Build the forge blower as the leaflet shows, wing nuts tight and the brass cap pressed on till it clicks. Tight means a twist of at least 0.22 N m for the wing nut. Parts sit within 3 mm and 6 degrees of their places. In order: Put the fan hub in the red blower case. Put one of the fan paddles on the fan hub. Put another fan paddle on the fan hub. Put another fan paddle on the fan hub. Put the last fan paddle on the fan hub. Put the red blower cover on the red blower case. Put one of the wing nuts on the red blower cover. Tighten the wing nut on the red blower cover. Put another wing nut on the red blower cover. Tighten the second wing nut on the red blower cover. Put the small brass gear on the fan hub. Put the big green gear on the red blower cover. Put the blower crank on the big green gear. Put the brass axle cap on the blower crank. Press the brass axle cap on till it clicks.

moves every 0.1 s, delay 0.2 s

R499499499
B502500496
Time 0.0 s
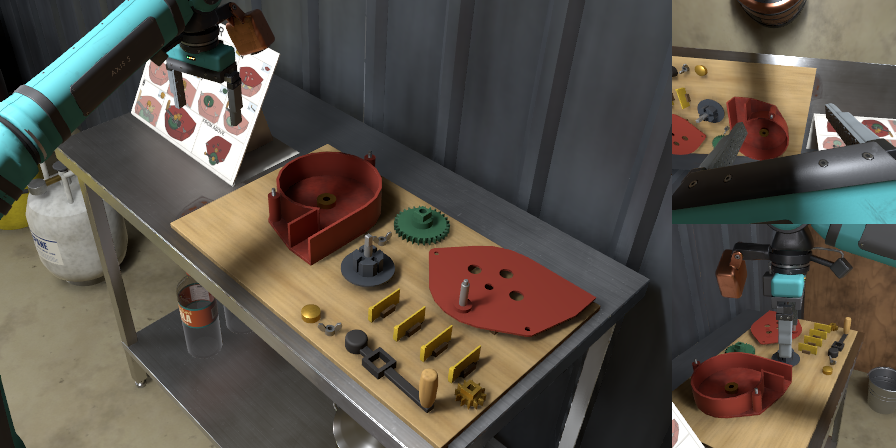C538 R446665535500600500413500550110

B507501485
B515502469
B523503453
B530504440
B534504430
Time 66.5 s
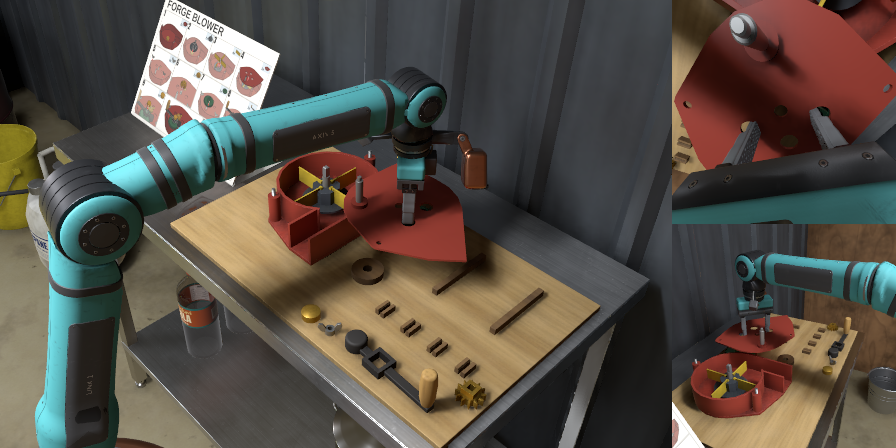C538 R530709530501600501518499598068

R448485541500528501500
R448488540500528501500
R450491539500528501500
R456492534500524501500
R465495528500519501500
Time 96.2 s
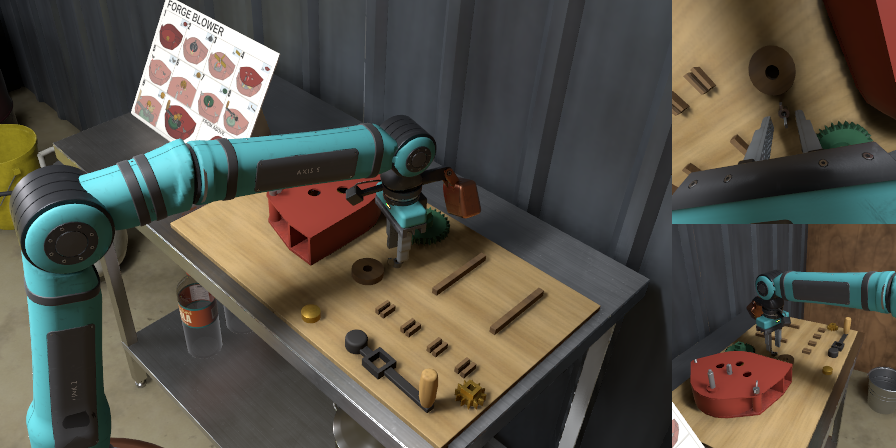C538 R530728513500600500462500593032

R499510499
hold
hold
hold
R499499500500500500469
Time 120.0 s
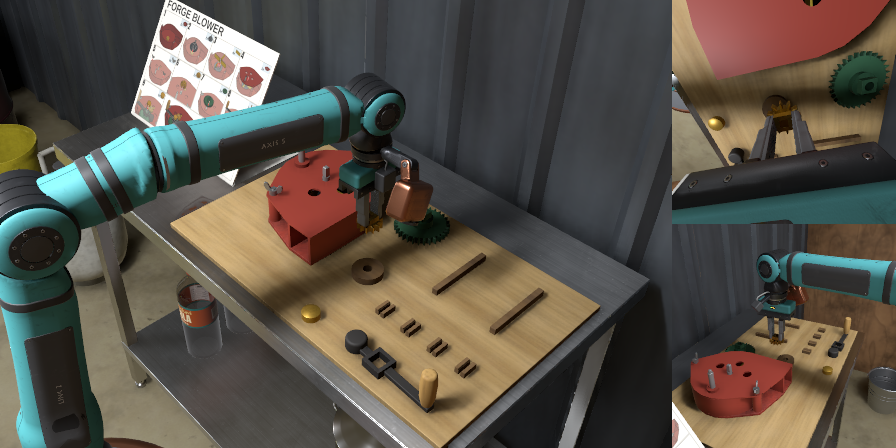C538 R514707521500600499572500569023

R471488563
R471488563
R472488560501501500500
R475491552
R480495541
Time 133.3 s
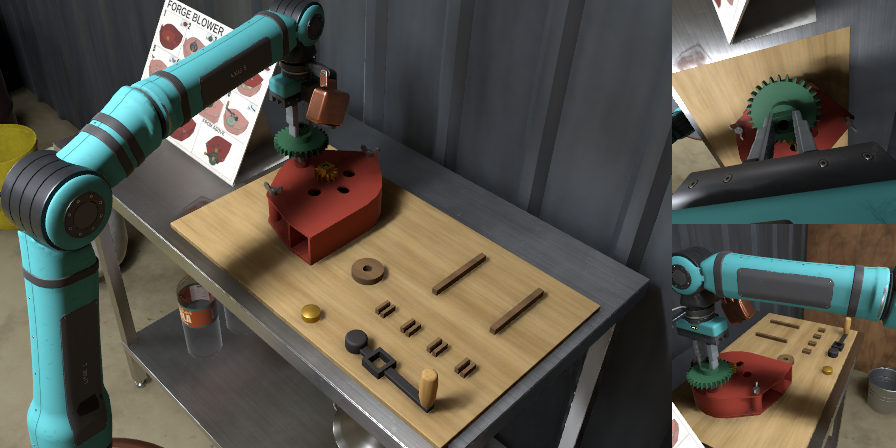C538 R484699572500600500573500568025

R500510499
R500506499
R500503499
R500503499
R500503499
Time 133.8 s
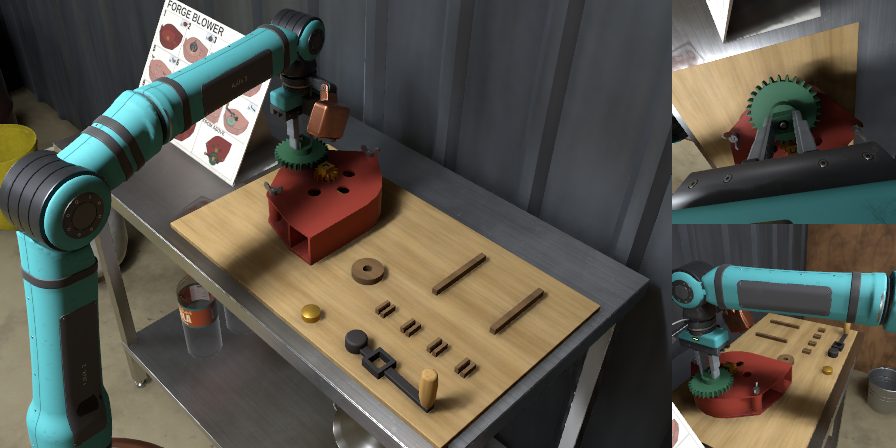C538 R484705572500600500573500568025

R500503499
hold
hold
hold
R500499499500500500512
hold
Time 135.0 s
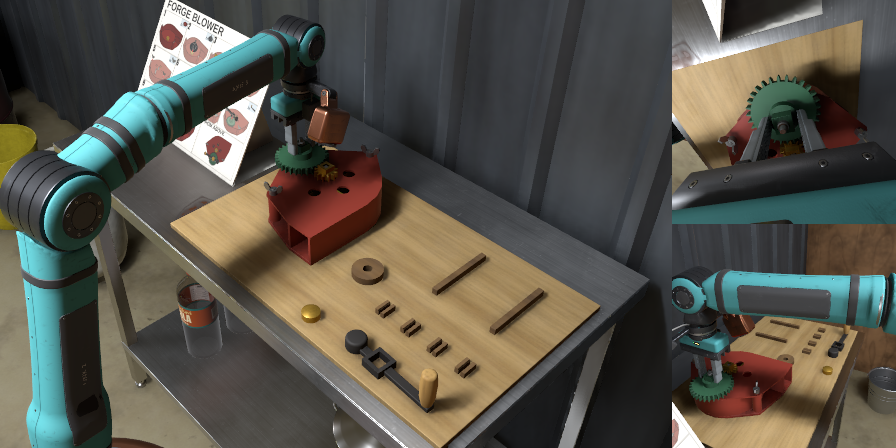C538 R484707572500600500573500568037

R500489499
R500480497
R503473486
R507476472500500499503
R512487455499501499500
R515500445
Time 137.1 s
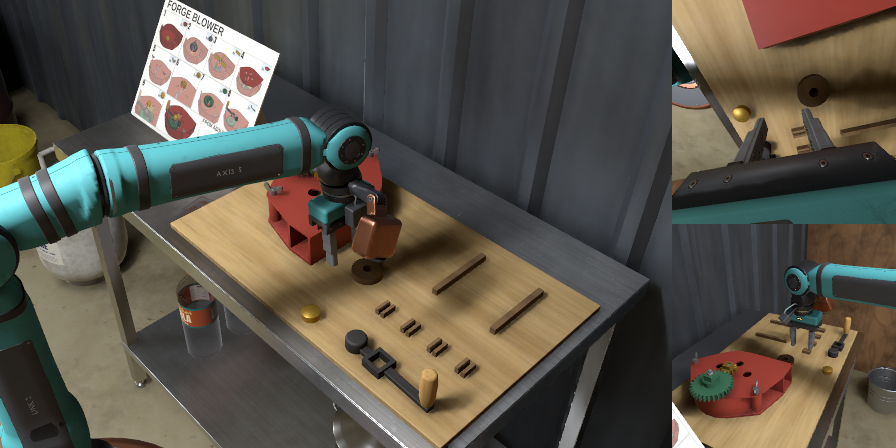C538 R507715492505600495576500565049

R517513438498501498500
R516513439
R516512442498501498500
R513512450
R511510461498501499503
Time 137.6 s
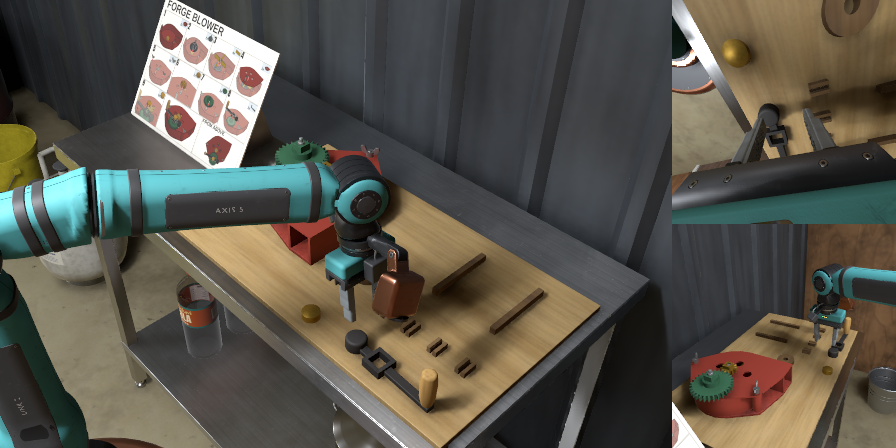C538 R514721465507599492577500564052

R506510477
R503509490
R500507498499500499500
R499504500
hold
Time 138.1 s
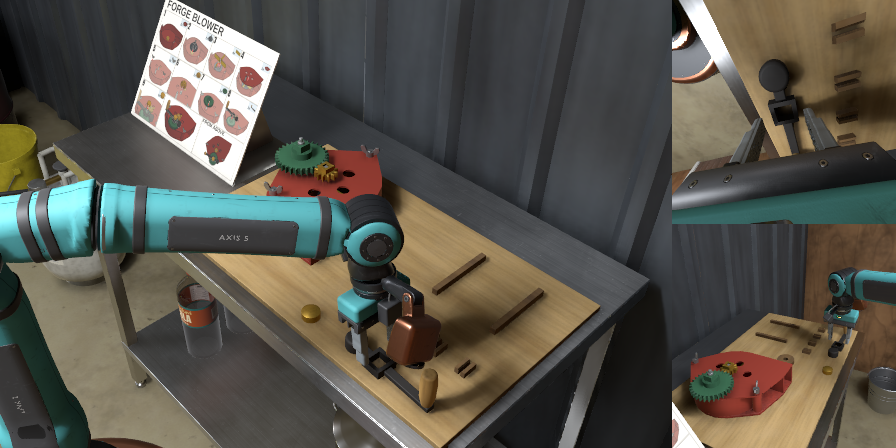C538 R518726452508599491577500563055

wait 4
R499499501
hold
R498499501
hold
hold
hold
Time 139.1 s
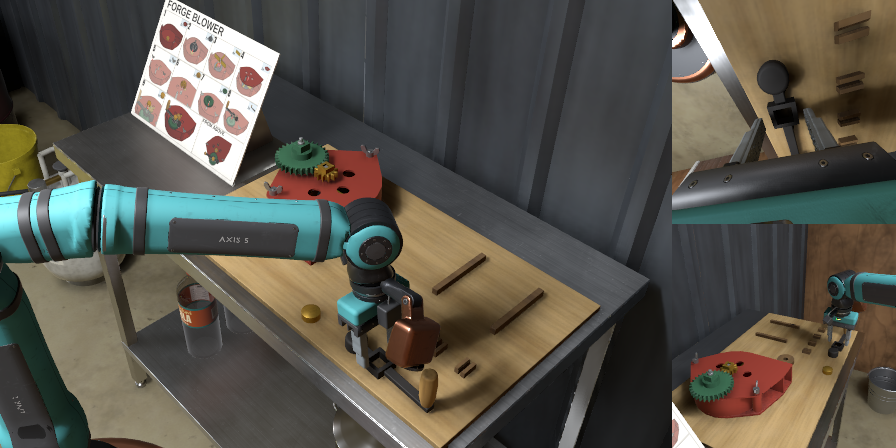C538 R518727453508599490577500563055

R500505500
R501512499
R501515498
R500513498
R499507499
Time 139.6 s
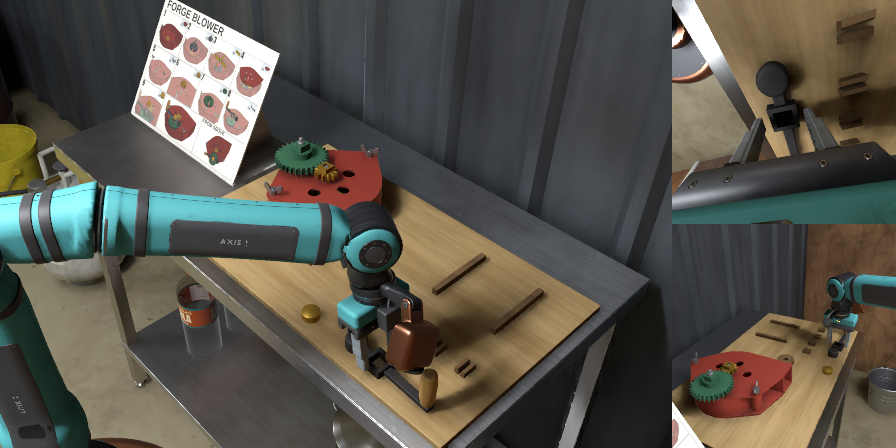C538 R518730452508599490577500563055

hold
hold
R499499500500500500460
R499499500500500500460
R499499500500500500460
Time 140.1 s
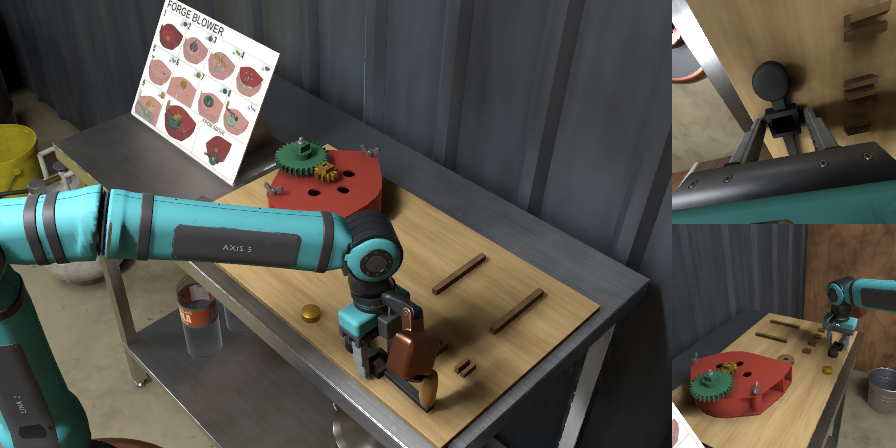C538 R518733452508599490577500563043

R499499500500500500490
R499499500500500500490
R499499500500500500490
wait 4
R499490500
R498481502500499500500
R495470512500495500500
R491465526500490501500
R487469542501484501500
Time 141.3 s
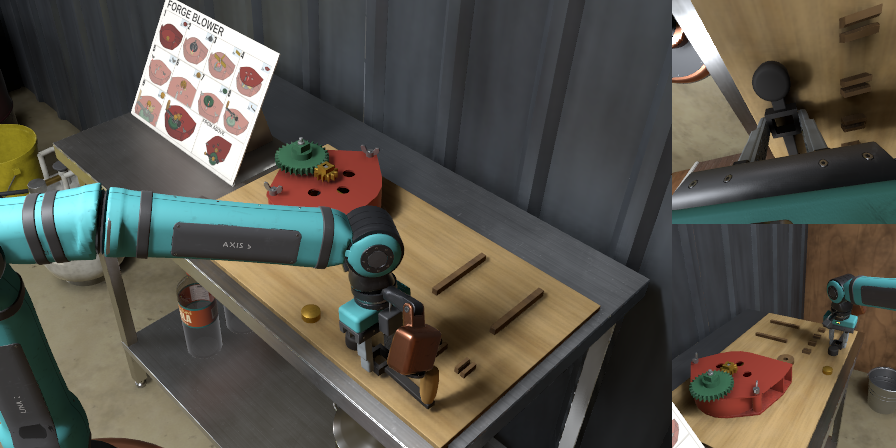C538 R518728453508599490576500565040

R484476554501480502500
R482482560501477501500
R481483562501476501500
R480483562501475501500
R480483563502476502500
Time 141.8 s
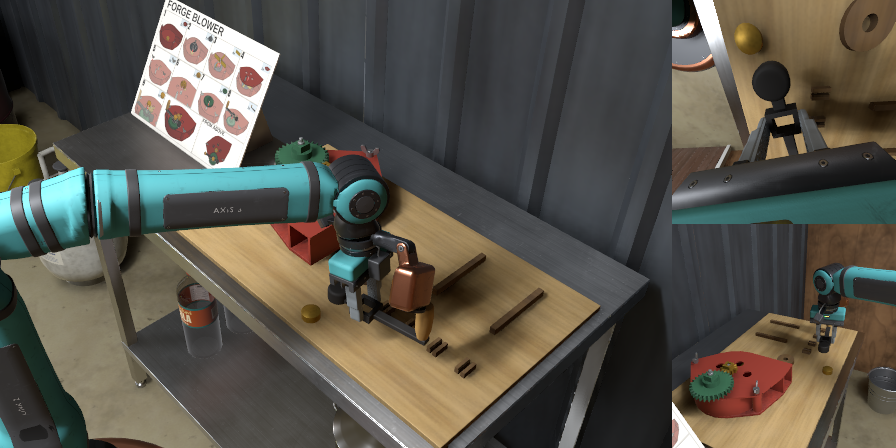C538 R512718475509599493554501584040

R481482563502476501500
R481483563502476501500
R481483562501476500500
R481483562501476501500
R482483562501476500500
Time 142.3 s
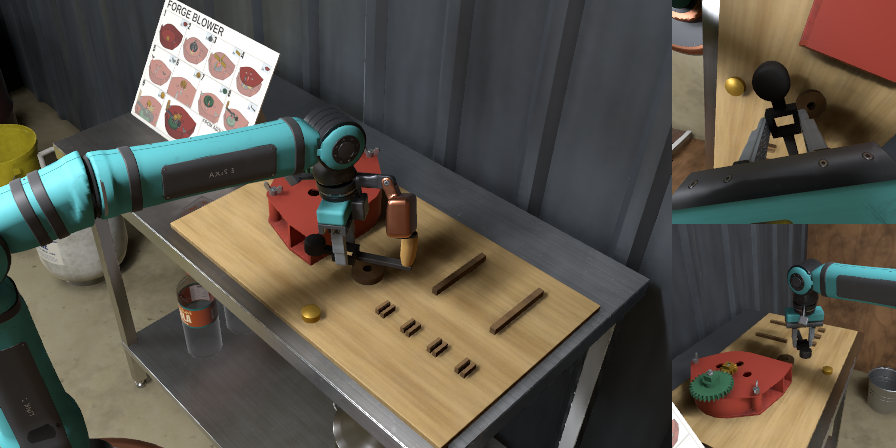C538 R504711503509600497520501598040

R482483562502476500500
R481483562502476500500
R481483562502476500500
R481483563501475500500
R482483563501476499500
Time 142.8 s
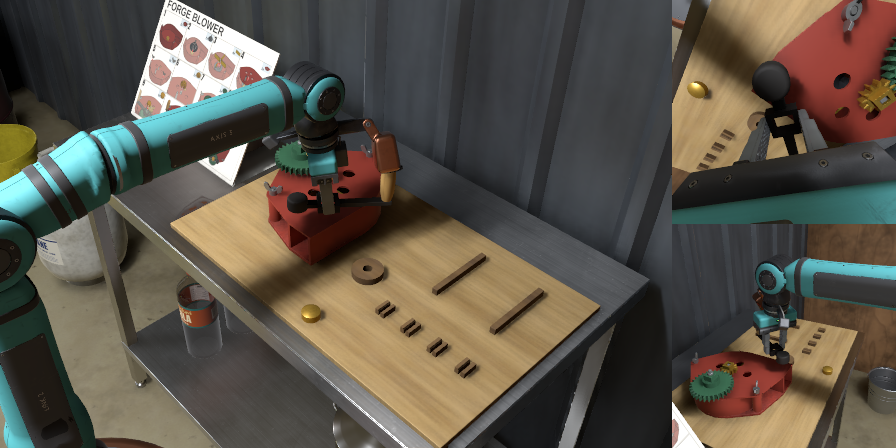C538 R496705530509600502483500599040

R482483562501476499500
R482483562501476499500
R481485561501476499500
R482488558501477499500
R485495549502481499500
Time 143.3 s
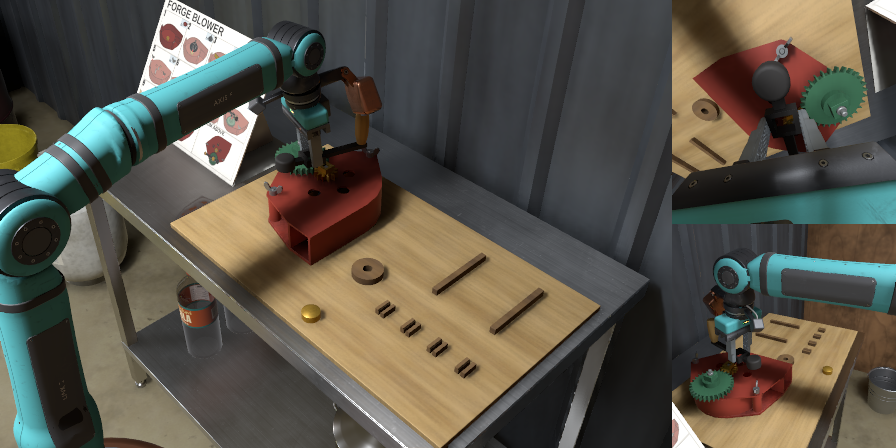C538 R488698557510599506448500586040

R489501537502485499500
R494506521
R497506509
R499505501
R500502498500500500500
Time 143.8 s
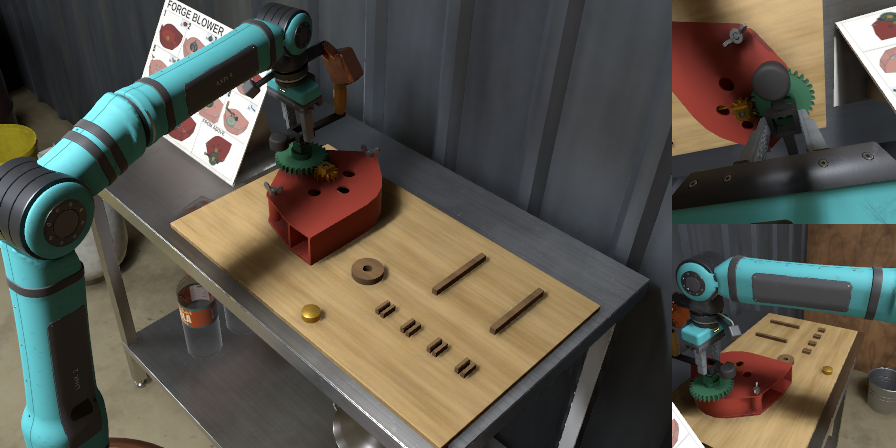C538 R484699573509599509432500573040

hold
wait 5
R500497498
R500497497
hold
hold
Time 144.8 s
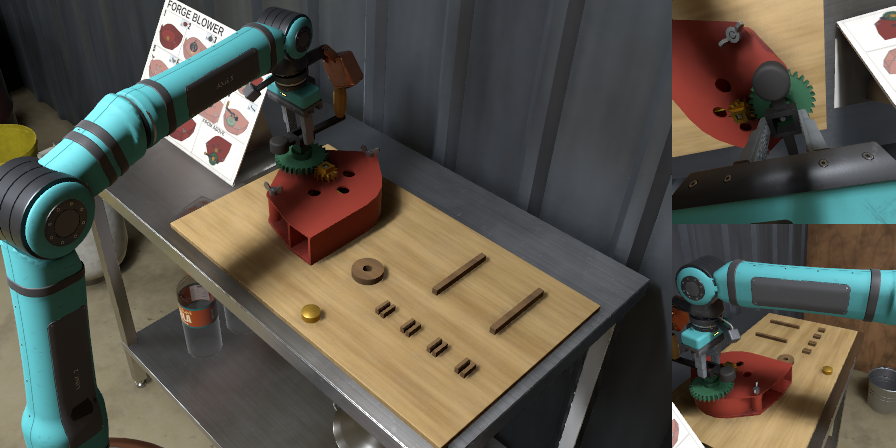C538 R484700573509599509432500573040

hold
R500500499
R500502499
R500504499
R500503499
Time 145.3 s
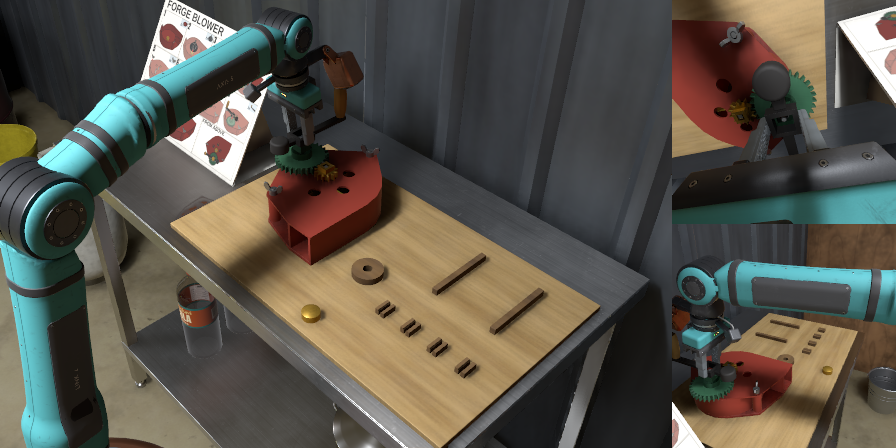C538 R484701572509599509432500573040

R499503498
R499502498
R499501498
R500499499
hold
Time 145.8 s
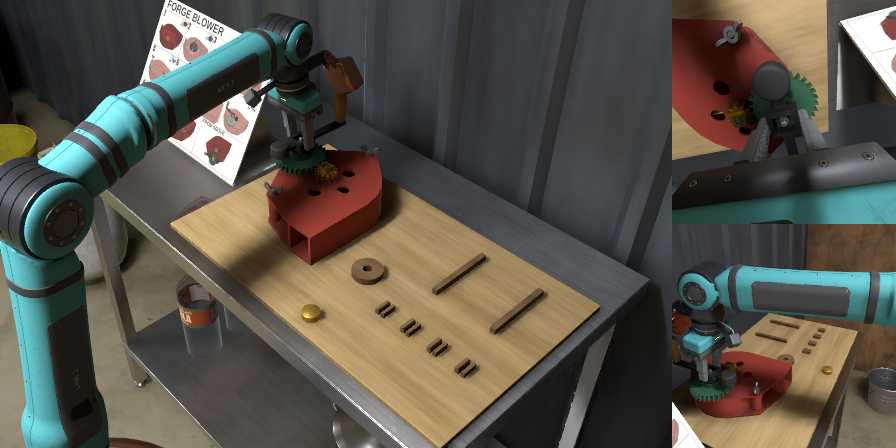C538 R484704572509599509432500573040

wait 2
R499500499
R499503499
R499505499
R500504498
R500502498
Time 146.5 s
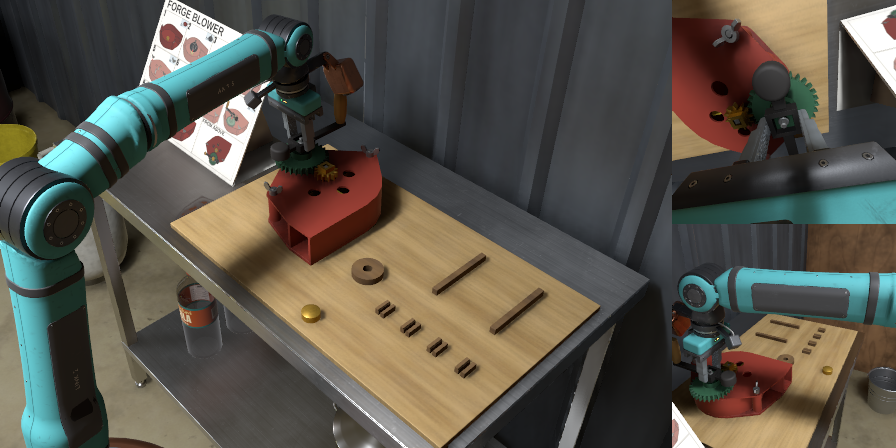C538 R484705573509599509432500573040

hold
hold
R500500499500500500512
hold
hold
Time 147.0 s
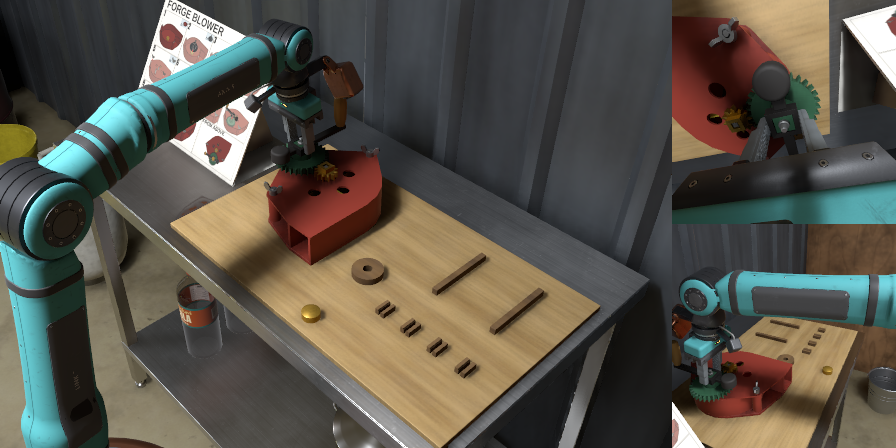C538 R484706572510599509432500573041

hold
R499498498
hold
hold
R499489498
R498479496
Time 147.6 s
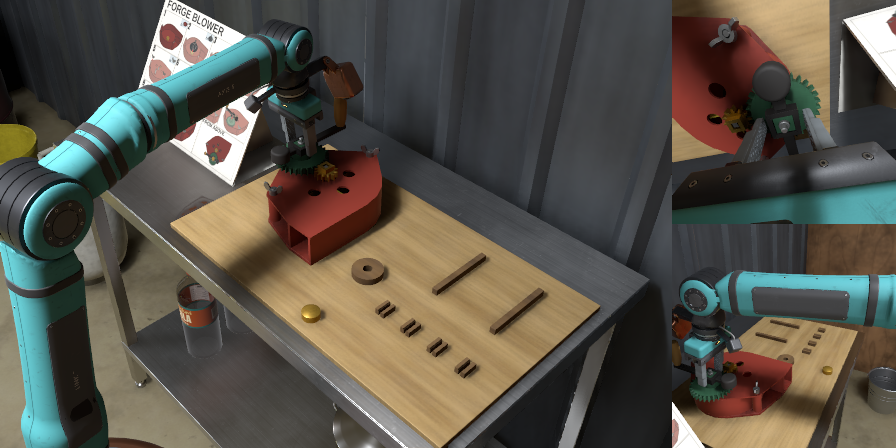C538 R484706572510599509432500573052

R499469487
R500469474
R502482457499499501500
R503500443498499502500
R504513435498499502500
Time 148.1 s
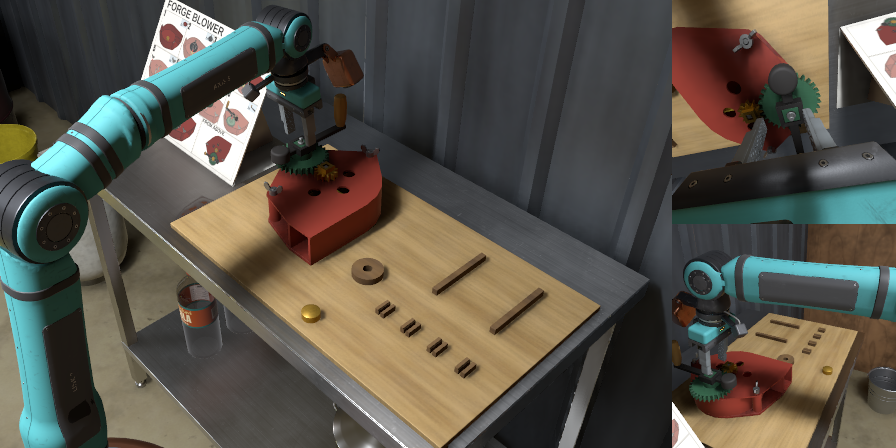C538 R484696565509599509432500573052

R505518432498499502500
R504519433498499502500
R504520433497499502497
R504520434497499502497
R504520434
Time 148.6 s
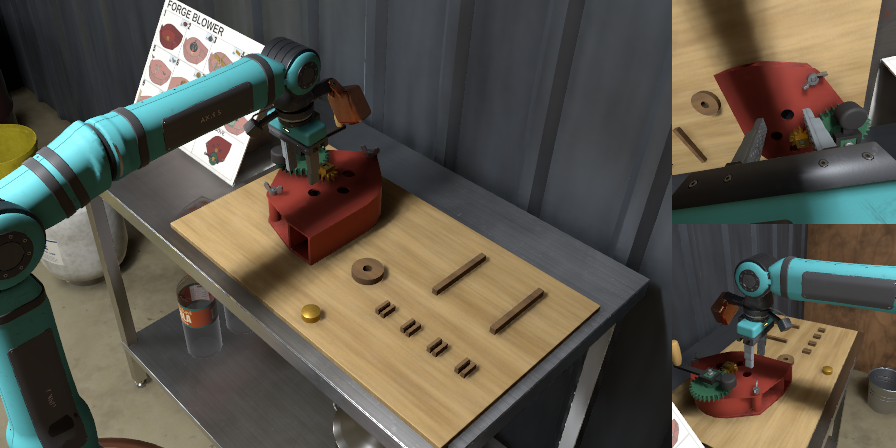C538 R486704537506600506431500572049

R504520434498500501500
R504520434498500501500
R504521434497499502500
R504522435
R504523436497499502500
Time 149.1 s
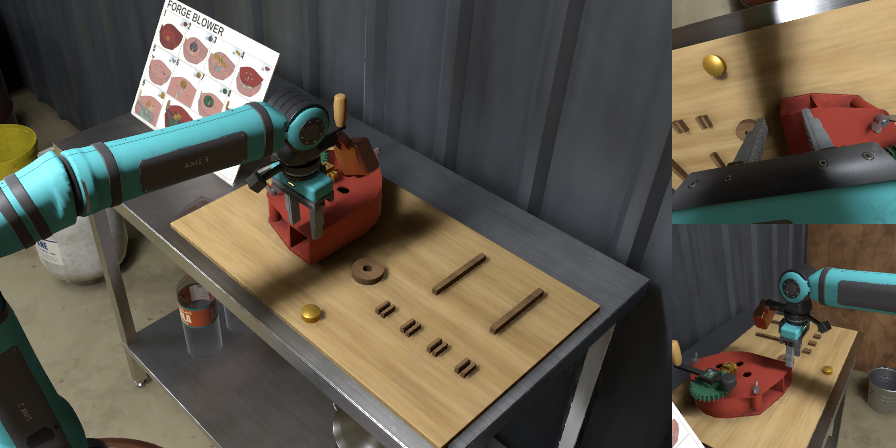C538 R488714508503600503430500572049

R504523438
R504521447498499501500
R503518459
R502514476
R500510489499500500500
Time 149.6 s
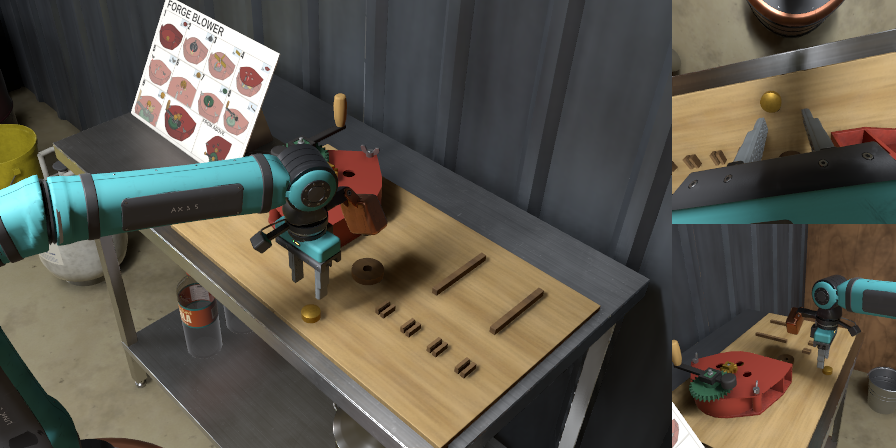C538 R490724483500600501429499571049

R499507497
R499504499499500500500
hold
hold
hold
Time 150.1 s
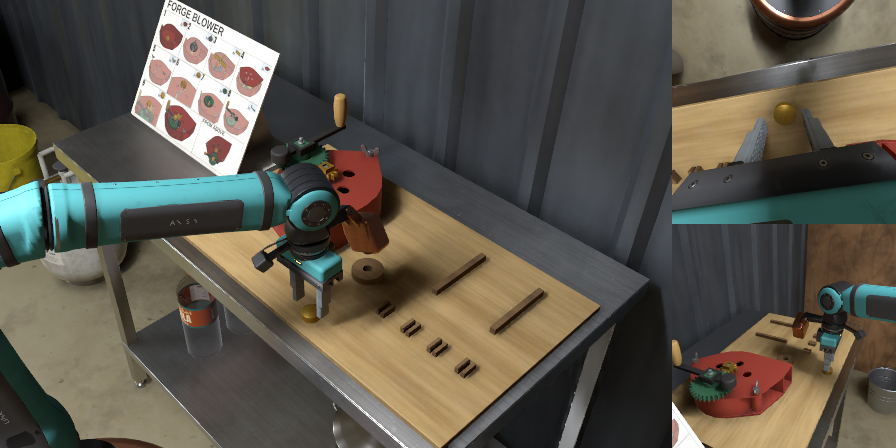C538 R490727480500600500429500570049

hold
hold
R499499501
hold
R499499501
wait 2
R499506500
R499513500
R499516500
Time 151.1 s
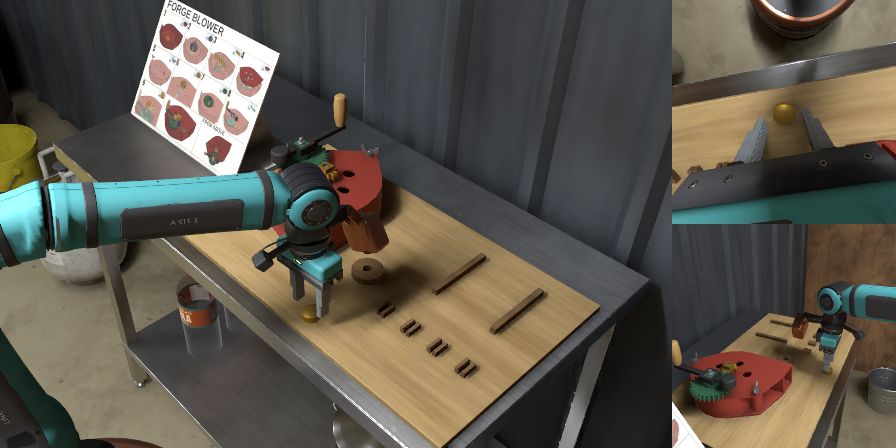C538 R490727480500600500429500570049

R499513500
R499507500
hold
R499500499
R499499499500500500460
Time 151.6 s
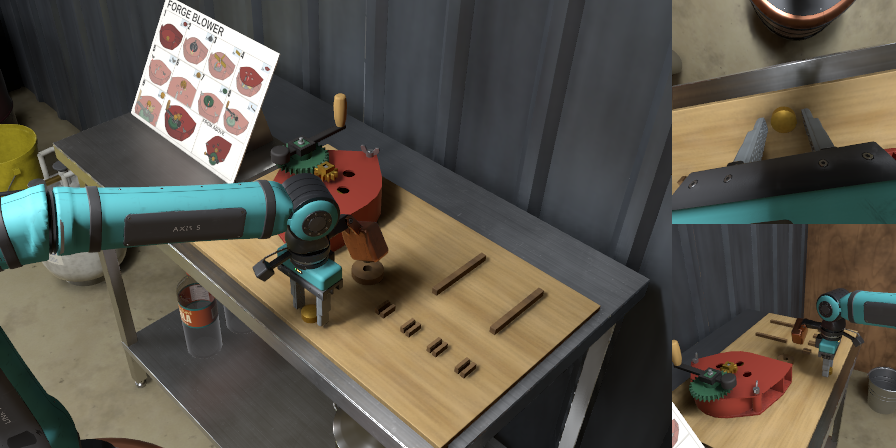C538 R490733481500600500429500570049

R499499499500500500460
R499499500500500500460
hold
R499499500500500500460
R499499500500500500490
R499499499500500500490
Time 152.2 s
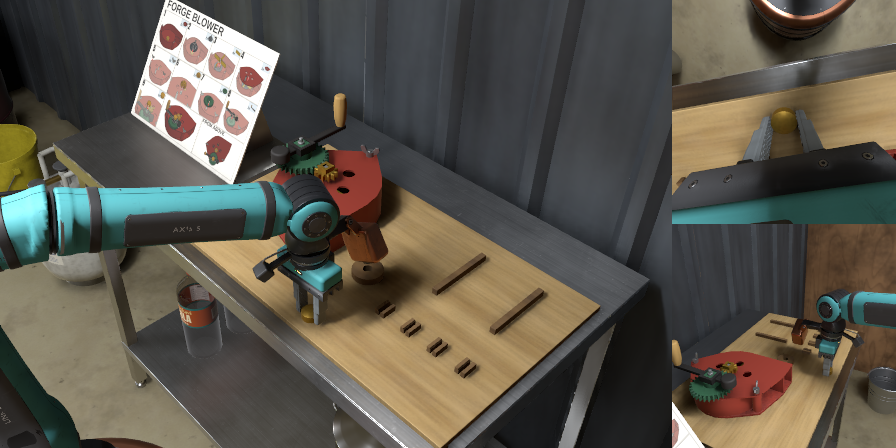C538 R490733480500600500429500570033

R499499499500500500490
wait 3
R499499500
hold
hold
R499490500
R499481502
R499469512
R498463525
R497463541
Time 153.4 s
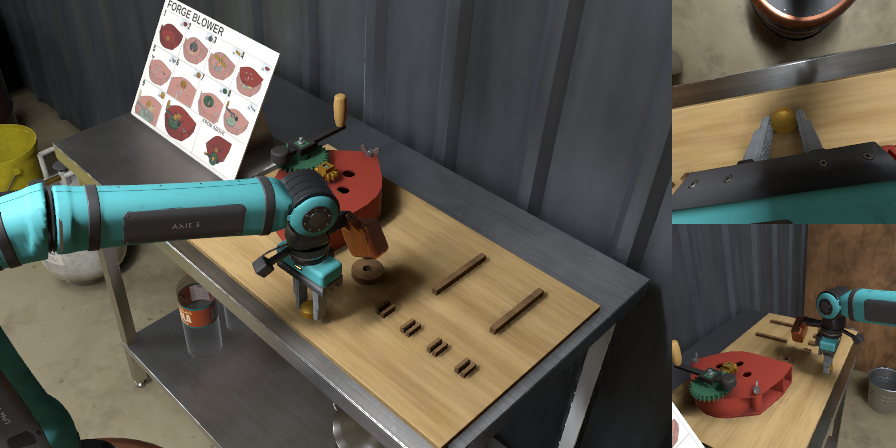C538 R490728481500600500429500571033

R495466553
R495471561
R495473563
R495476564
R495479565
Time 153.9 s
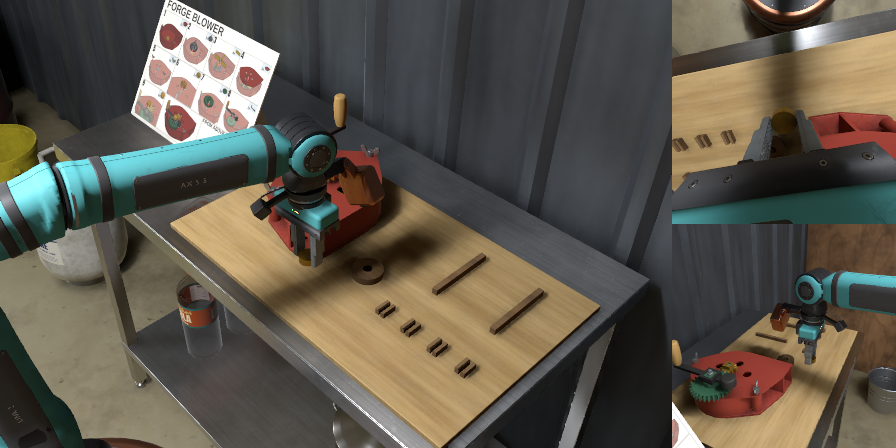C538 R489714504500600499429501570033

R494481566
R494482566
R495482565
R495482565
R495482565
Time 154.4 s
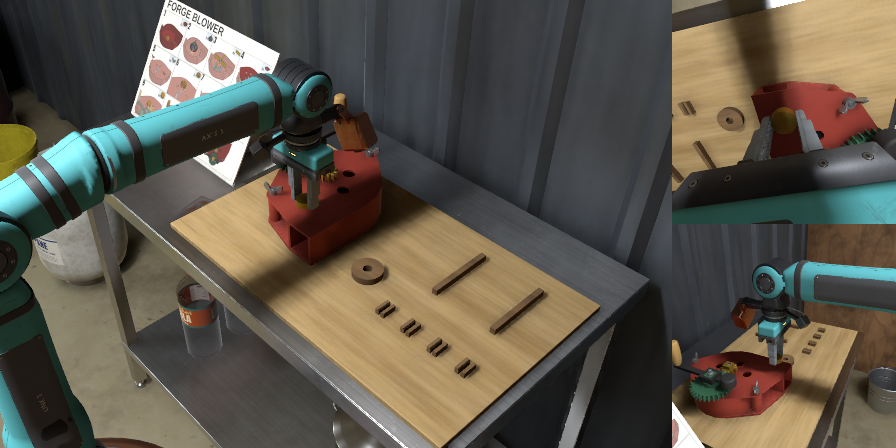C538 R486705533500600499429501570033

R495482566
R495482565
R495482562
R496486553
R497491541
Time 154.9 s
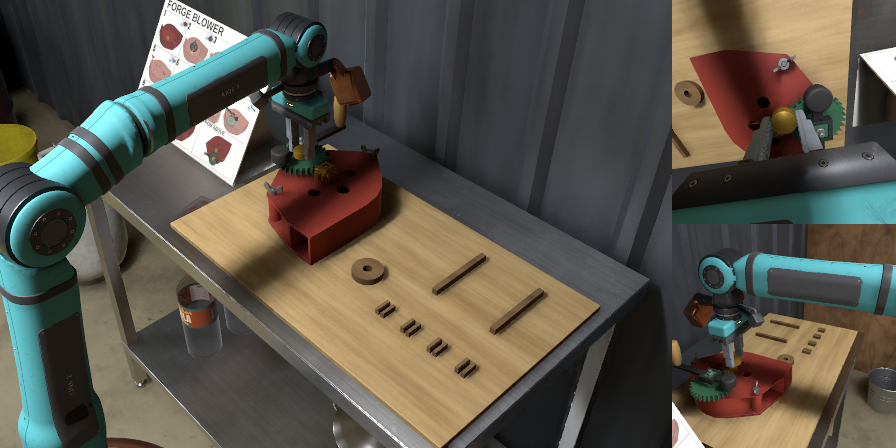C538 R484698561500600499429501570033

R498498524
R499503509
R499504500
R500503498
hold
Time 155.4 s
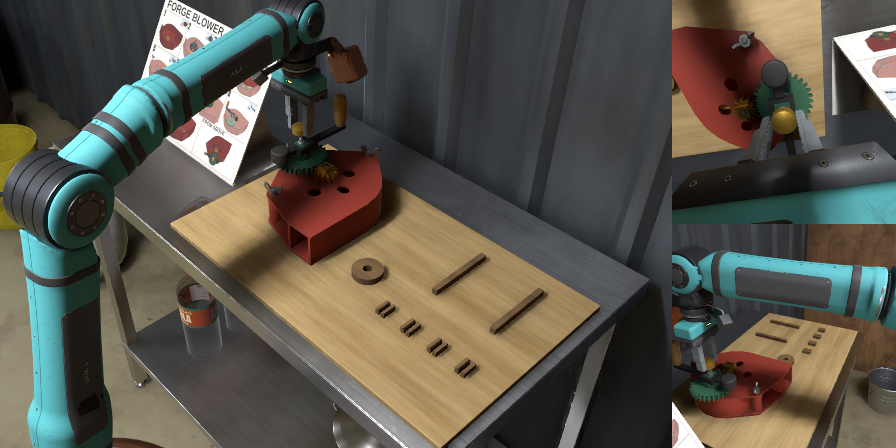C538 R484697573500600500429500570033

R500500499
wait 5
R500498498
R500498497
hold
hold
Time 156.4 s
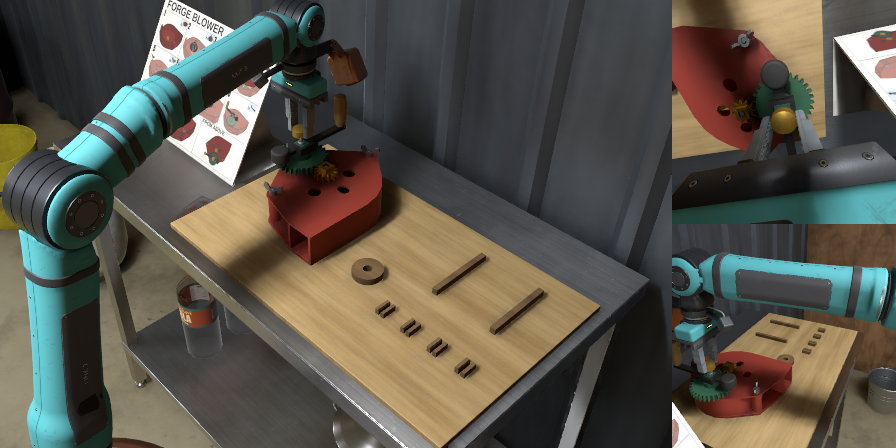C538 R484698573500600500429500570033

hold
R500501499
R500503499
R500505499
R499504498
R499503498
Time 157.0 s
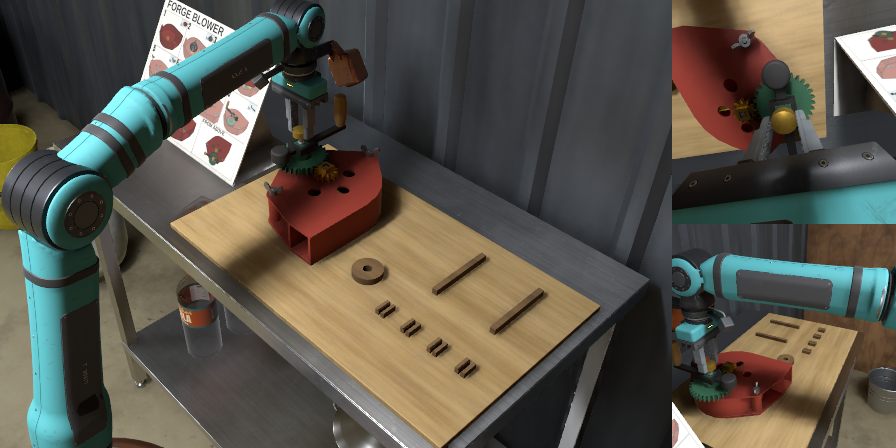C538 R484699572500600500429500570033

R499502498
R500501499
hold
hold
hold
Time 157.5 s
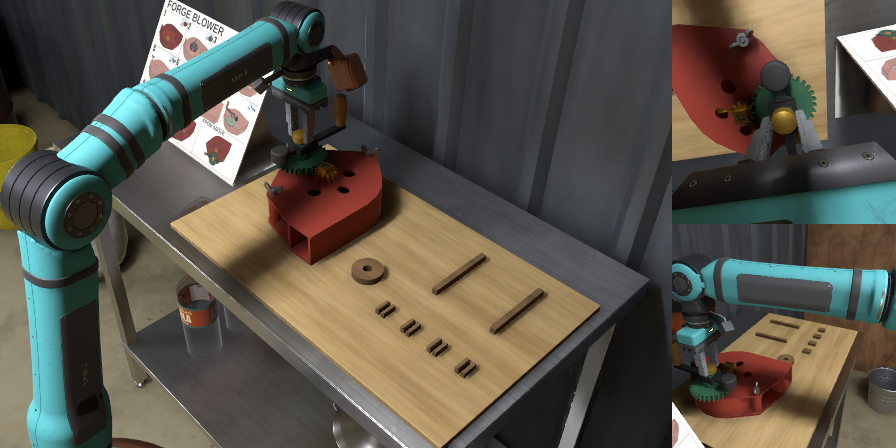C538 R484701572500600500429500570033

R500500499
R500502499500500500513
hold
hold
R499499498
hold
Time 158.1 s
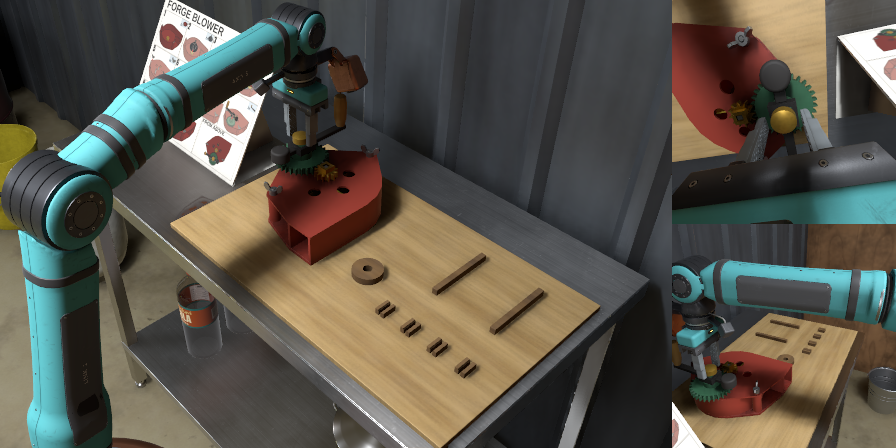C538 R484701572500600500429500570046

hold
hold
R500493499
R500488499
R500485499
R499487498
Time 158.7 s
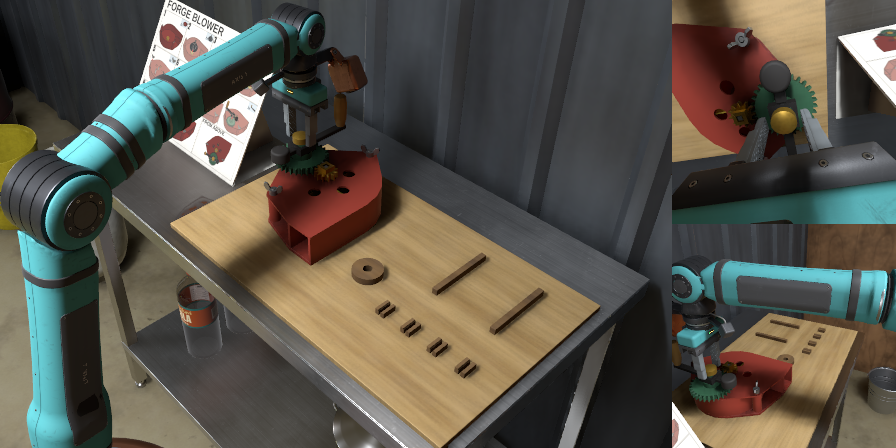C538 R484701572500600500429500570046

R500491498
hold
R500498499
R499499499501500500460
R499499499501500500460
